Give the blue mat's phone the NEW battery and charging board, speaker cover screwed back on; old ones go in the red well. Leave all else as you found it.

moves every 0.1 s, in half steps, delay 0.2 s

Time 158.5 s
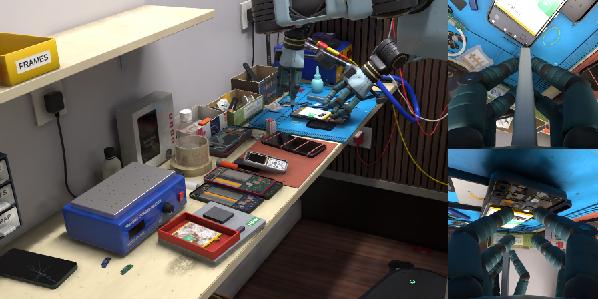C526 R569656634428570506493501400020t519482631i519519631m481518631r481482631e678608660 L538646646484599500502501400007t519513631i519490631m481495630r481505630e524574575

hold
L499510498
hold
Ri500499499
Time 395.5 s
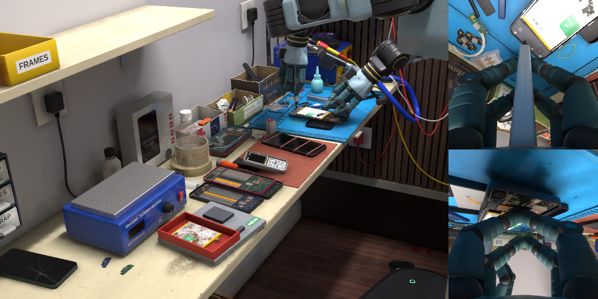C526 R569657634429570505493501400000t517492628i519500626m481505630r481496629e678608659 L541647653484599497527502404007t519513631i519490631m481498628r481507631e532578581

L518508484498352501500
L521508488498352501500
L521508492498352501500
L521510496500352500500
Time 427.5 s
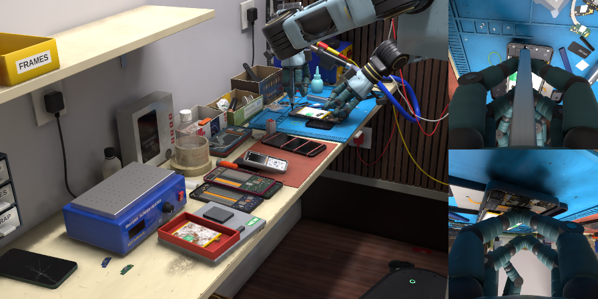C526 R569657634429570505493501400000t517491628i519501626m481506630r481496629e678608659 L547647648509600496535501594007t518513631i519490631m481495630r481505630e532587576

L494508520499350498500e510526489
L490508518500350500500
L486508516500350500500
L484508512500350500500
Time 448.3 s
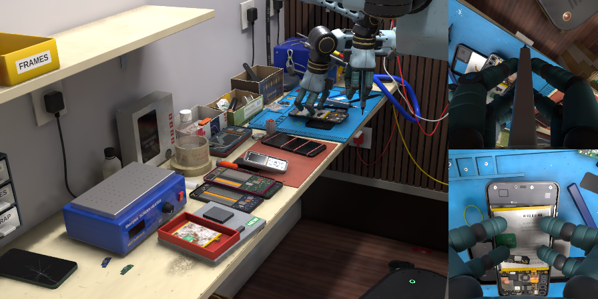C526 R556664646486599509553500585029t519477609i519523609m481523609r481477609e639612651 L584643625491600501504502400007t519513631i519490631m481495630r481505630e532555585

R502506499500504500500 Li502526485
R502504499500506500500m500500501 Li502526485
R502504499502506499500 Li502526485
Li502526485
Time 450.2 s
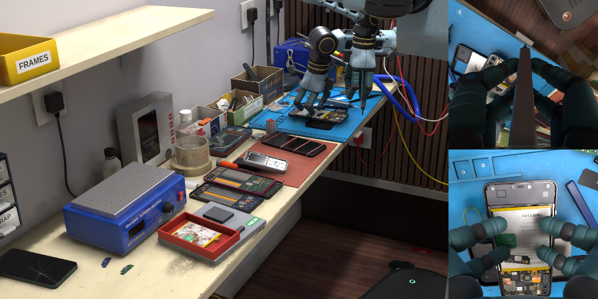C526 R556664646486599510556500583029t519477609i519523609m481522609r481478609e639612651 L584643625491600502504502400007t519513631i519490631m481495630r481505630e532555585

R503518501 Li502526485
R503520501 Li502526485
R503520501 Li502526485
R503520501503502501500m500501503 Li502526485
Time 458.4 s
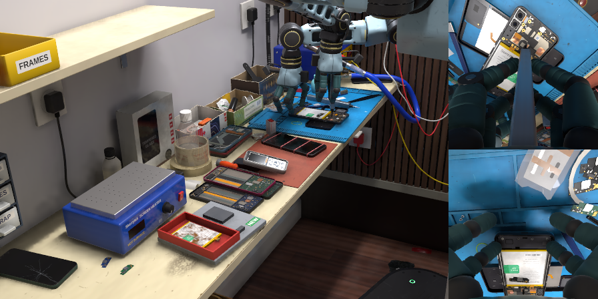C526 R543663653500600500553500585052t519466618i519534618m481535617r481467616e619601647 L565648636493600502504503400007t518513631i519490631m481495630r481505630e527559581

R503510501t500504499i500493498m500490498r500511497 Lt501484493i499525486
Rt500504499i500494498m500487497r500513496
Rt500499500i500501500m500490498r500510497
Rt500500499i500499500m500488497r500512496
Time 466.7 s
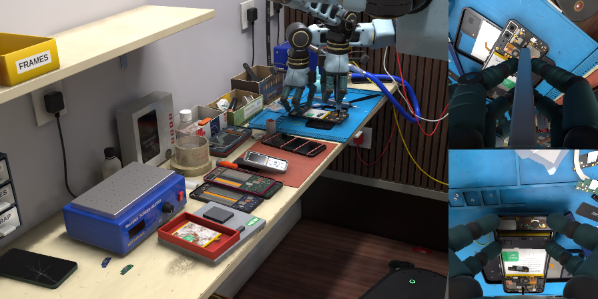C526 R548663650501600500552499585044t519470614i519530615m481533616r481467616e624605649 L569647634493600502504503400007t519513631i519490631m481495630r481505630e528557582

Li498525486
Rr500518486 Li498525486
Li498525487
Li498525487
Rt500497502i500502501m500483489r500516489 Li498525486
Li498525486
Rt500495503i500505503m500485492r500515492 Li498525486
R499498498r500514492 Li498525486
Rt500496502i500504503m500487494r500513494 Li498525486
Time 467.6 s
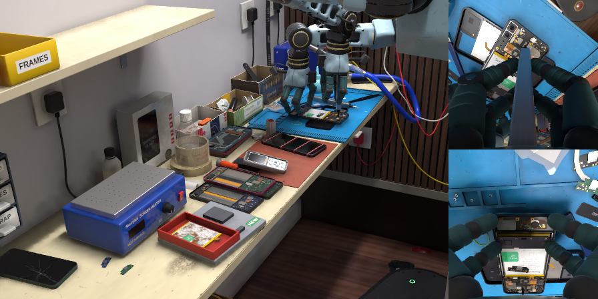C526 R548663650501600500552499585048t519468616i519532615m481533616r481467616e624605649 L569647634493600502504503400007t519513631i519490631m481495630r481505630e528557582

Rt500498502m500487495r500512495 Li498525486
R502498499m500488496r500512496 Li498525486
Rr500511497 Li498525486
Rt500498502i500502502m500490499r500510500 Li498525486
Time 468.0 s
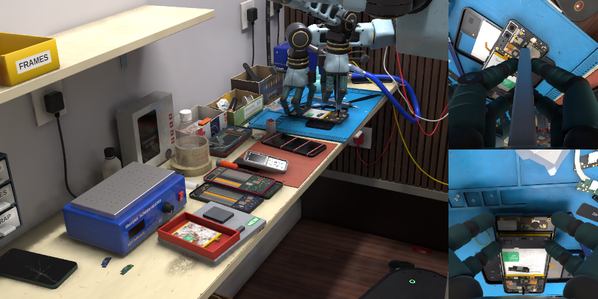C526 R548663650501600500552499585056t519464619i519536618m481533616r481467616e624605649 L569647634493600502504503400007t519513631i519490631m481495630r481505630e528557582

R502498499m500491500r500509500 Li498525486
Rt500498503i500502503m500492503r500507503 Li498525486
R500496500m500493503r500506503 Li498525486
R500496500t500499503i500502503m500495505r500504505 Li498525486
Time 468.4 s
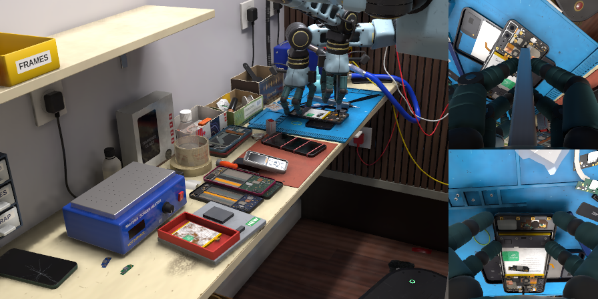C526 R548663650501600500552499585060t519462621i519538620m481533618r481467618e624605649 L569647634493600502504503400007t519513631i519490631m481495630r481505630e528557582

R500496500i500501502m500497504r500503504 Li498525486
Rt500499501m500498504r500502504 Li498525486
R500498500m500500503r500500503 Li498525486
Rm500502502r500498502 Li498525486
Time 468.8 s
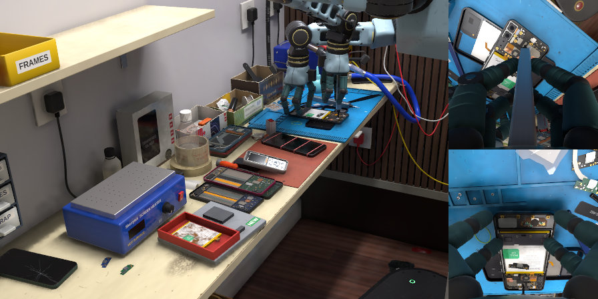C526 R548661650501600500552499585063t519460624i519540623m481532624r481467623e624604649 L569647634492600502504503400007t519513631i519490631m481495630r481505630e528557582

Rm500503501r500497501 Li498525486
Rm500505500r500495500 Li498525486
Rm500506499r500494499 Li498525486
Rm500507499r500493499 Li498525486
Rm500506499r500494499 Li498525486
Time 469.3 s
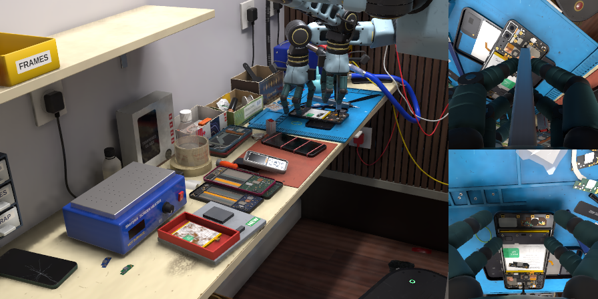C526 R548661650501600500552499585064t519460624i519540623m481534625r481466625e624604649 L569647634493600502504503400007t519513631i519490631m481495630r481505630e528557582

Rm500503499 Li498525486
Rr500499499 Li498525486
Li498525486
Li498525486
Li498525486
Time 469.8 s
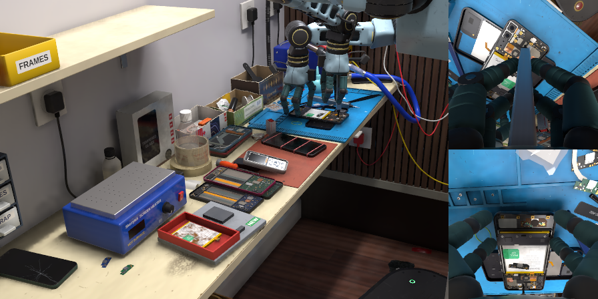C526 R548661650501600500552499585064t519460624i519540623m481540624r481460623e624605649 L569647634493600502504503400007t519513631i519490631m481495630r481505630e528557582

Li498525486
Li498525486
R502498499 Li498525486
R503496501t500501499i500499499m500499498r500501499 Li498525486
R503492501t500502500i500498500m500497500r500503500 Li498525486
R504490502t500506499i500492499m500491499r500509499 Li498525486
R500490504t500506493i500494493m500494493r500506493 L499502498i498525486
R498492508t500506492i500493492m500494492r500506492 L499494498i498525486
R495496510t500504495i500499497m500499497r500501497 L496486500i498525486
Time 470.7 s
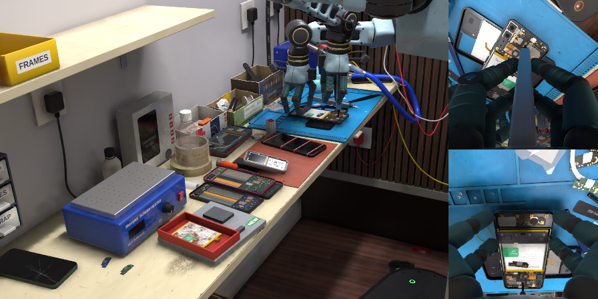C526 R548661650501600500552499585059t519462623i519537623m481537623r481463623e624604650 L569647634493600502504503400007t519513631i519490631m481495630r481505630e528557582

R493498511t500502499i500497498m500497498r500503498 L491478505i498525486
R493500511t500505495i500495495m500495495r500505495 L486480508500498500500i498525486
R493500511t500502498i500500499m500500499r500500499 L481490511i498525486
R493500511t500502499i500497499m500497499r500503499 L483502510i498525486
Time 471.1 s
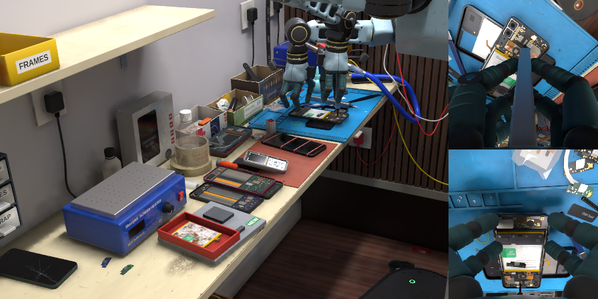C526 R547660652501600500552499585047t519469616i519532617m481532617r481468617e624604650 L568646634492600502504502400007t519513631i519490631m481495630r481505630e528556582

R493500511t500502497i500497496m500497496r500503496 L489512509i498525486
R492500510t500508495i500492494m500492494r500508494 L496518505i498525486
R494500509i500493495m500493495r500507495 L501520502i498525486
R497502507t500499500i500501500m500501500r500499500 L502516499i498525486
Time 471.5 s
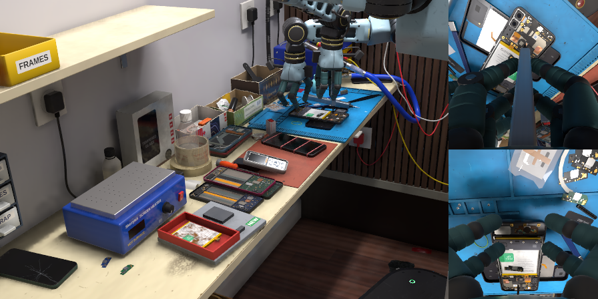C526 R546660654501600500552499585040t519472613i519528614m481528614r481472614e622602650 L565645636492600502505502400007t519513631i519490631m481495630r481505630e528556581

R498504504t500504497i500494496m500494496r500506496 L502512499i498525486
R501510502t500501499i500498498m500498498r500502498 Li498525486
R501516502t500505497i500494496m500493496r500506496 Li498525486
R503520501t500505498i500492496m500492496r500508496 Li498525486
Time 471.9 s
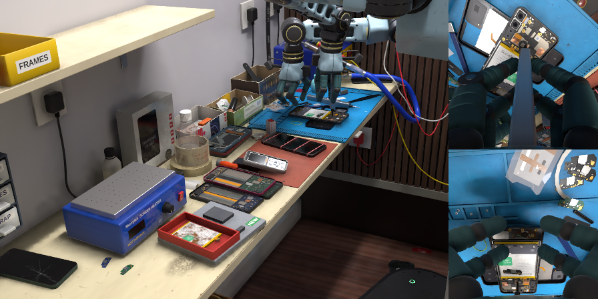C526 R545660656501600500552499585030t519477610i519523610m481523610r481477610e621601650 L565647637492600502505502400007t519513631i519490631m481495630r481505630e528558582

R502516499t500506497i500491495m500491495r500509495 Li498524487
R502510499t500499502i500502502m500502502r500498502 Li498524487
Ri500505504r500495504 Li498524487
Li498524487
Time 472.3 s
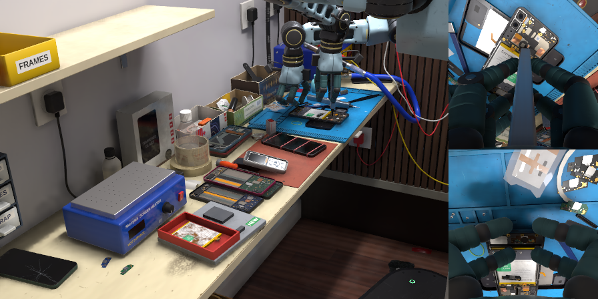C526 R545663656501600500552499585015t519483607i519515605m481514605r481485605e621602649 L565648637493600502505502400007t519513631i519490631m481495630r481505630e528558582

Li498525487
Li498524487
Li498524487
Li498524487
Li498525487
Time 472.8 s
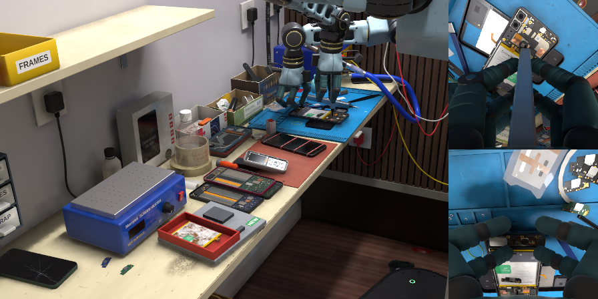C526 R545664656501600500552499585022t519481609i519519609m481519609r481481609e621602649 L565648637493600502505502400007t519513631i519490631m481495630r481505630e528558582

Li498525487
Li498524487
R500500500 Li498524487
Li498524487
R498502501 Li498525487
R498502501500498500500 Li498525487
Li498524487
R498500501 Li498524486
Li498525486
R500500500 Li498525487
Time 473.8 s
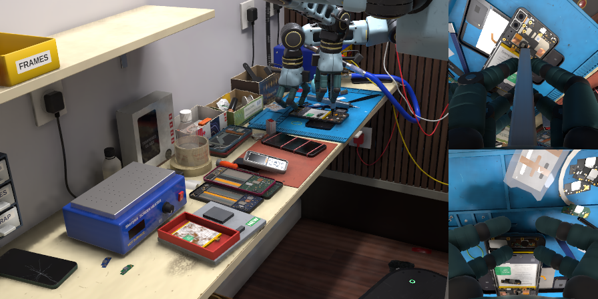C526 R545664656501600500552499586022t519481609i519519609m481519609r481481609e620601649 L565648637493600502505503400007t519513631i519490631m481495630r481505630e528558582

Li498524487
Li498524487
Li498524487
Li498524487
Li498524487
Li498524487
R502500499 Li498524487
R502502499 Li498524487
R503502498500502500500 Li498524487
R503504501 Li498524487
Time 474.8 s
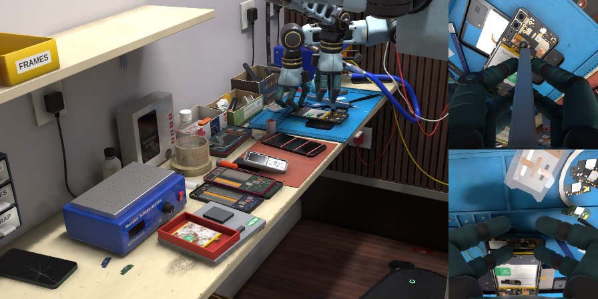C526 R544664656501600500551499586022t519481609i519519609m481519609r481481609e620601648 L565648637493600502505503400007t519513631i519490631m481495630r481505630e528558582

R503506501 Li498524487
R503508501 Li498524487
R502508499 Li498524487
R502510499 Li498524487
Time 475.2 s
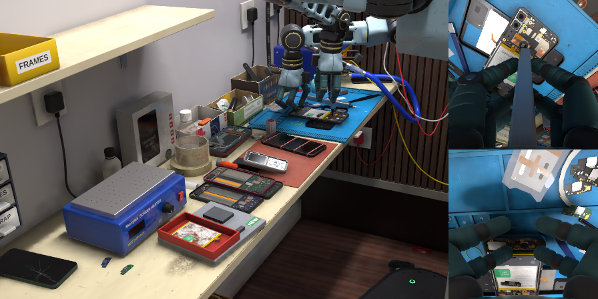C526 R545665656501600500552499585022t519481609i519519609m481519609r481481609e620602648 L565648637493600502505503400007t519513631i519490631m481495630r481505630e528558582

R500510500 Li498524487
Li498524487
R502506499m500501501 Li498525487
Li498525487
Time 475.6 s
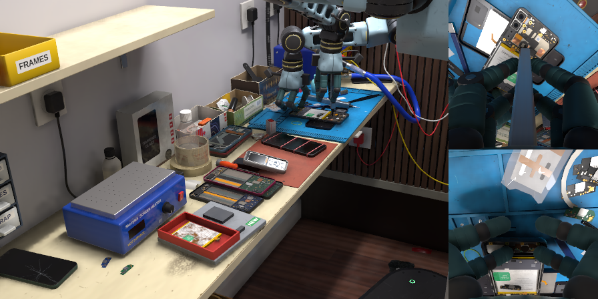C526 R545666656501600500552499585022t519481609i519519609m481519608r481481608e620602648 L565648637493600502505503400007t519513631i519490631m481495630r481505630e528558582

Li498525487
Rr500498502 Li498525486
Rm500502502 Li498525486
Li498525486
Rt500501500i500499500r500499502 Li498525486
Rt500505500i500495500m500501501r500504501 Li498525486
Li498525486
Rt500505500i500495500r500502501 Li498525486
Rt500505500i500495500r500499501 Li498525486
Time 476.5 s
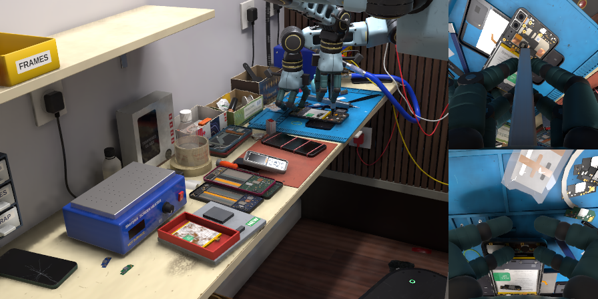C526 R545667656501600500552499585017t519484609i519517609m481519608r481483608e620602648 L565648637493600502505503400007t519513631i519490631m481495630r481505630e528558582

Rt500505500i500495500 Li498525486
Rt500505500i500495500 Li498525486
Rt500505500i500495500m500501501 Li498525486
Rt500505500i500495500r500499501 Li498525486
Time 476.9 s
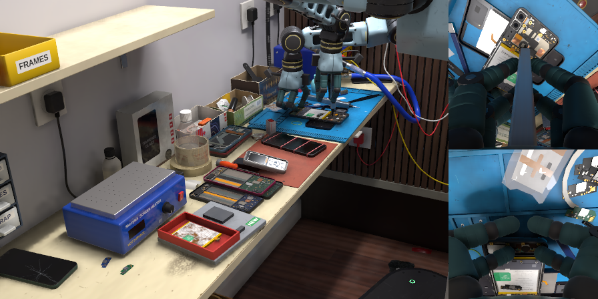C526 R545667656501600500552499585005t519490609i519511609m481520608r481483608e620602648 L565648637493600502505503400007t519513631i519490631m481495630r481505630e528558582

Rt500504500i500495500m500501501 Li498525486
Rt500500499i500499499m500498500r500502500 Li498525486
Rt500501497i500496496m500495498r500505498 Li498525486
Rt500504495i500493493m500492495r500508495 Li498525486
Rt500505496m500490495r500510495 Li498525486
Li498525486
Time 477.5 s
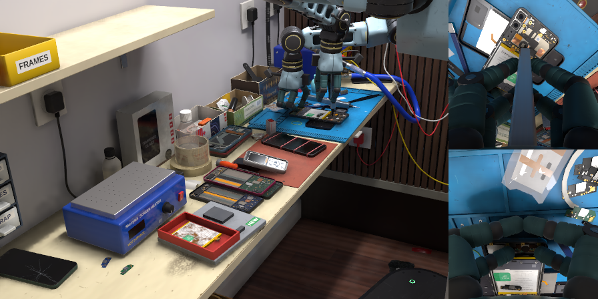C526 R545667656501600500552499585000t519494608i519506608m481519608r481483608e620602648 L565648637493600502505503400007t519513631i519490631m481495630r481505630e528558582

Ri500494495 Li498525486
Li498525486
Li498525486
Li498525486
Li498525486
Li498525486
Li498525486
Li498525486
Li498525486
Li498525486
Li498525486
Li498525486
Li498525486
Li498525486
Li498525486
Li498525486
Li498525486
Li498525486
Li498525486
Li498525486
Li498525486
Li498525486
Li498525486
Li498525486
Li498525486
Li498525486
Li498525486
Li498525486
Li498525486
Li498525486
Li498525486
Li498525486
Li498525486
Li498525486
Li498525486
Li498525486
Li498525486
Li498525486
Li498525486
Li498525486
Li498525486
Li498525486
Li498525486
Li498525486
Li498525486
Li498525486
Li498525486
Li498525486
Li498525486
Li498525486
Li498525486
Li498525486
Li498525486
Li498525486
Li498525486
Li498525486
Li498525486
Li498525486
Li498525486
Li498525486
Li498525486
Li498525486
Li498525486
Li498525486
Li498525486
Li498525486
Li498525486
Li498525486
L501510497i498525486
L501512497i498525486
L501514497i498525486
R501502502 Li498525486
R503498501 L501514497i498525486
R503496501
R503494501
R503492501r500510494
hold
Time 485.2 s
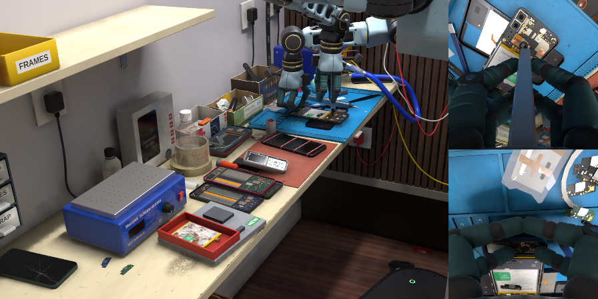C526 R545666656501600500552499585000t519495607i519506607m481519608r481483609e620602648 L565648637493600502505503400007t519513631i519490631m481495630r481505630e528558582

R500494500
hold
hold
hold
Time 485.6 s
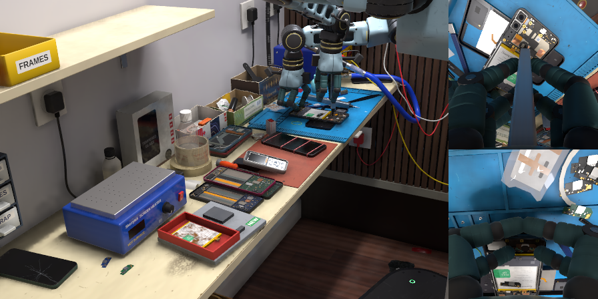C526 R545665656501600500552499585000t519495607i519506607m481519609r481483609e620602648 L565648637493600502505503400007t519513631i519490631m481495630r481505630e528558582

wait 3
R500496500
R500492500 L500512496
R500488500 L500508496
R500486500 L500500496
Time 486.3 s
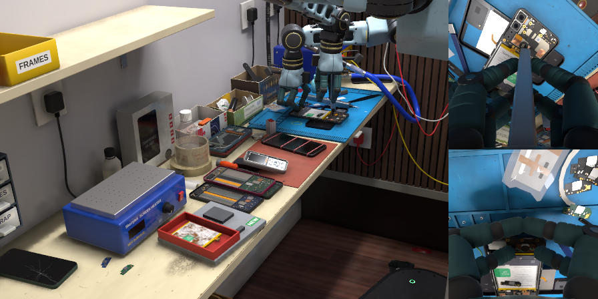C526 R545665656501600500552499585000t519495607i519506607m481519609r481483609e620602648 L565648637493600502505503400007t519513631i519490631m481495630r481505630e528558582

R502486499 L501490495
R501488497 L512482488
R504490495501500502500 L524476481
R511494491503500505500 L547476469
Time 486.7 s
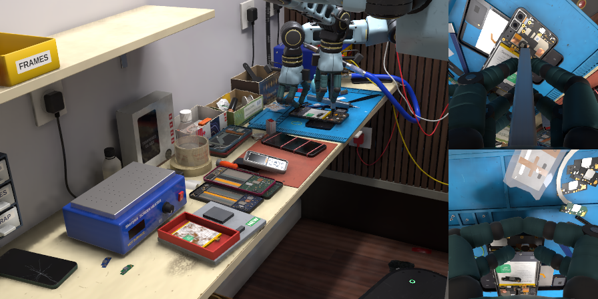C526 R545663656501600500552499585000t519495607i519506607m481519609r481483609e620602649 L565647636493600502505502400007t519513631i519490631m481495630r481505630e528558581

R518496484504500507500e528516511 L567482459
R524498478505500509500e538522512 L578488455
R527500474506500510500 L578492455
R530500472507500512500 L565494460
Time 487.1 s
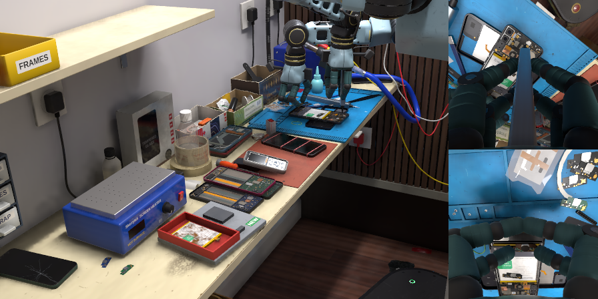C526 R546662655498600502552499585000t519495607i519506607m481519609r481483609e623603650 L573644631492600502505503400007t519513631i519490631m481495630r481505630e528555582

R531500470507500512500 L549496468
R532500471506500510500 L528496481
R528500473506500510500 L513498490
R524502478505500509500
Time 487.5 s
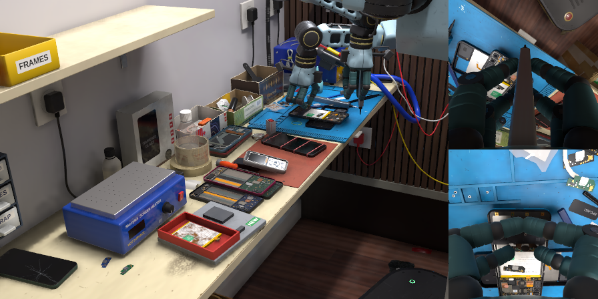C526 R551662650491599506552499585000t519495607i519506607m481519609r481483609e631608651 L583643625492600502505503400007t519513631i519490631m481495630r481505630e531554585

R517502482504500507500
R512506488
hold
R502504496
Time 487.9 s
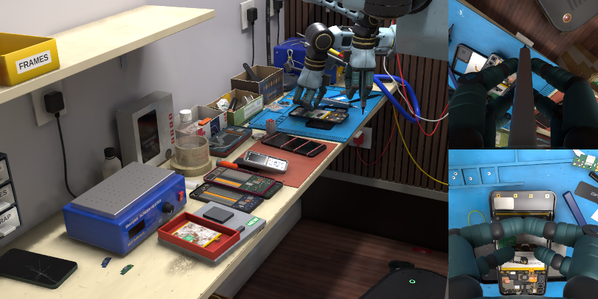C526 R554662647486599509552499585000t519495607i519506607m481519609r481483609e637611651 L584642625492600502505502400007t519513631i519490631m481495630r481505630e532555585

R502502499
hold
hold
hold
R502500499501500502500
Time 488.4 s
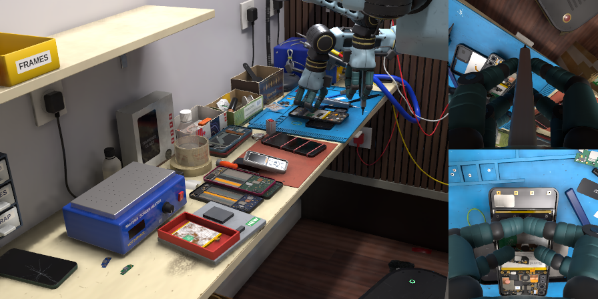C526 R554663647486599510552499585000t519495607i519506607m481519609r481483609e638612651 L584643625492600502505502400007t519513631i519490631m481495630r481505630e532555585

R502502499502500503500
R502504499503502505500
R502504499503502505500
R501506497
R501506497
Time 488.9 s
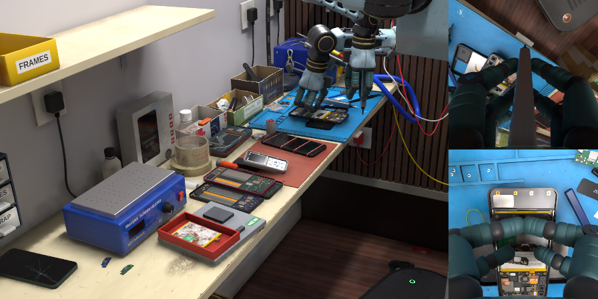C526 R554663647484598510552499585000t519495607i519506607m481519609r481483609e639612651 L584643625492600502505502400007t519513631i519490631m481495630r481505630e532555585

R501506497
R502504499
hold
hold
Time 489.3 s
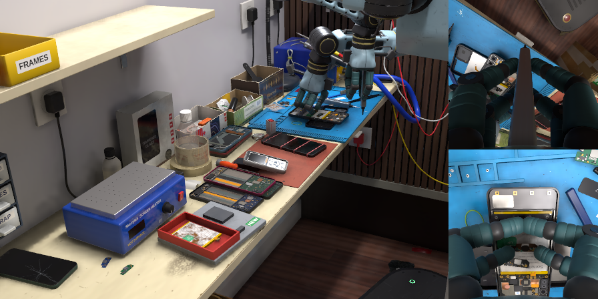C526 R554664647483598511553499585000t519495607i519506607m481519609r481483609e639612651 L584643625492600502505502400007t519513631i519490631m481495630r481505630e532555585

hold
Rt500502498i500495496r500509495
Rt500498500i500500499m500491497r500507497
Rt500491502i500509502m500496500r500502500
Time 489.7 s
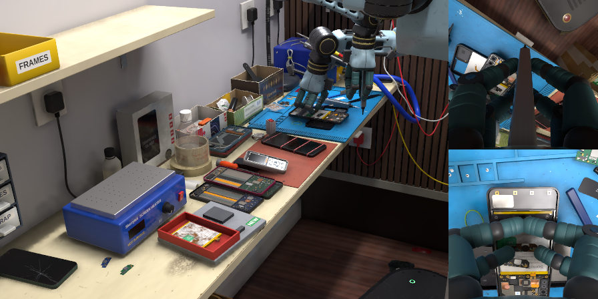C526 R555664647483598511553499585000t519495607i519506607m481519609r481483609e639612651 L584643625492600502505502400007t519513631i519490631m481495630r481505630e532555585

Rt500490502i500511502m500497500r500501500
R499502498m500497500r500501500
hold
Rm500496500
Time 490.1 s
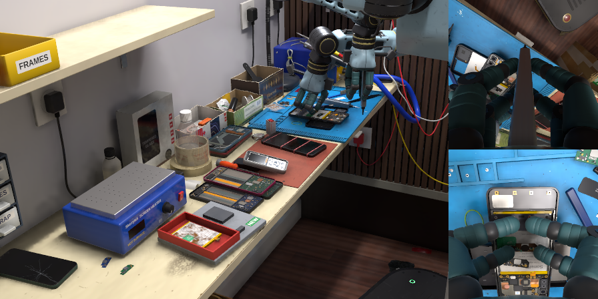C526 R555664647483598511553499585008t519487609i519512609m481519609r481483609e639612651 L584643625492600502505502400007t519513631i519490631m481495630r481505630e532555585

Rt500498500i500501500m500497500r500501500
Rt500495500i500504500m500501500r500497500
R499502498r500496500
Rr500496500
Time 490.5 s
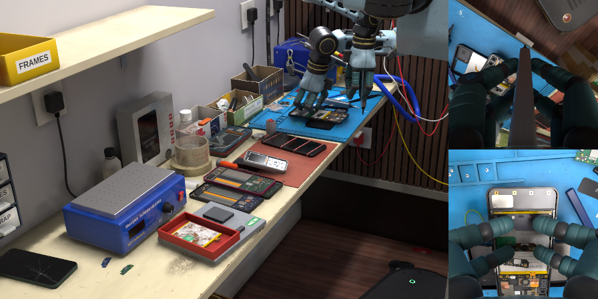C526 R555664647484598511553499585017t519483609i519517609m481519610r481482609e639612651 L584643625492600502505502400007t519513631i519490631m481495630r481505630e532555585

Rm500501500r500497500
Rt500498500i500503500m500505500r500494500
R501498497r500494500
Rm500506501
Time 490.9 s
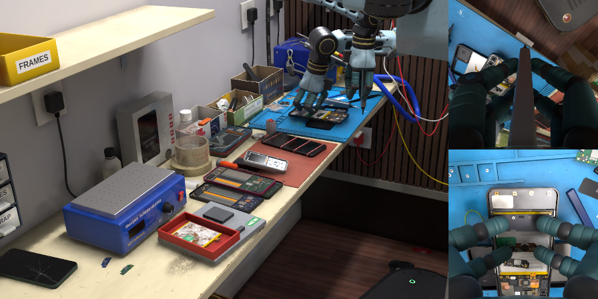C526 R554664647483598511553499585025t519479609i519520609m481519609r481480609e639612651 L584643625492600502505502400007t519513631i519490631m481495630r481505630e532555585

R502498499
Rm500501501r500500501
Rr500501501
R502498499m500499500
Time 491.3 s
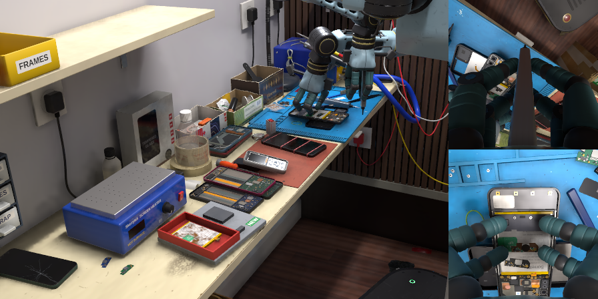C526 R554664647483598511553499585029t519477610i519523610m481524609r481476608e639613651 L584643625492600502505502400007t519513631i519490631m481495630r481505630e532555585

R502496499
R502492499m500499500r500501500
R501488497i500499500m500498500r500501500
R503488493498500497500
R505490490495500491500t500501500r500501500
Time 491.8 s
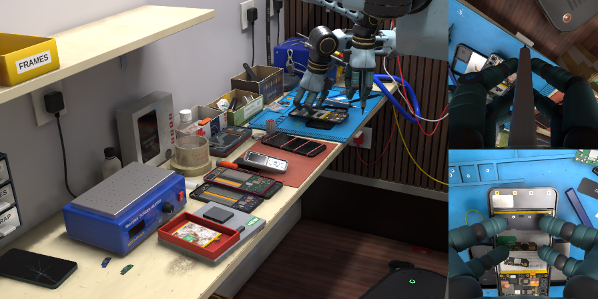C526 R555663647483598511553499585030t519477610i519523610m481523609r481477609e639612651 L584643625492600502505502400007t519513631i519490631m481495630r481505630e532555585

R511494487492500486500r500501500
R511498484490500483500
R513500483489500481500
R512502481489500481500
